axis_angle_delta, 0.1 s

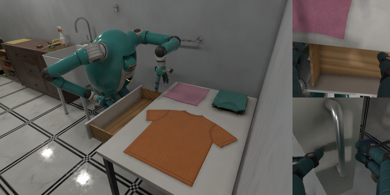R 121 -213 689, 92 20 -35, -36 3 -93, 57, tips 0 -41 146, 12 33 146, -12 33 146. L 435 -62 860, 0 0 -100, 0 -100 0, 126, tips 0 75 145, 12 -74 147, -12 -74 147. Base. Camera 927 -1049 1408, -46 73 -50, 86 50 -6

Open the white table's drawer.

right position: 0.1 0.0 0.0; rotation: -0.17 0.98 0.04 0.1; gripper: 5.3; thumb: 0.0 0.3 0.0; index: 0.0 0.0 0.0; middle: 0.0 0.0 0.0
left position: 0.0 0.0 0.0
base: 0.0 0.0 0.0
